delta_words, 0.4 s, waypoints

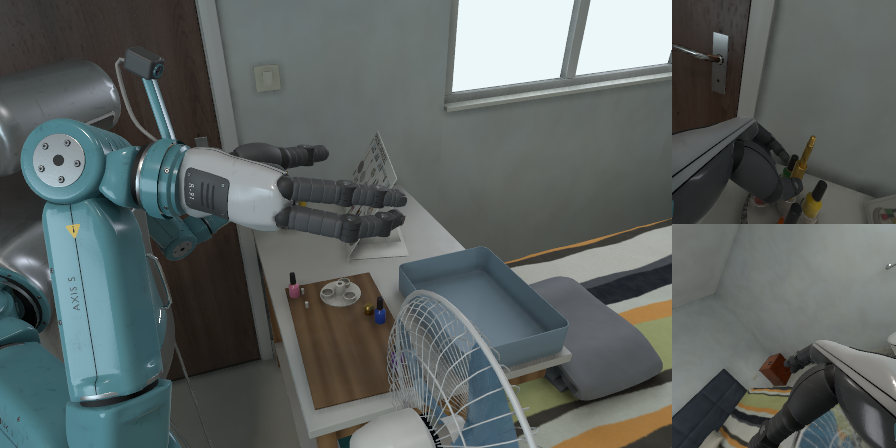R 4 164 365, 84 18 51, 51 6 -86, 96, tips 15 -12 123, 21 106 124, 4 106 125. L -214 667 1420, 56 55 62, 73 3 -68, 17, tips 15 -25 124, 15 -69 126, 7 -43 73. Base. Camera 805, -3 50 87, 100 5 0

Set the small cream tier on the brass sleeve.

R right 0 L left 1 up 2 near 81 tipnear 1 cw 4 tipleft 1 open 8t500506500i500495500m500500502 B500500500
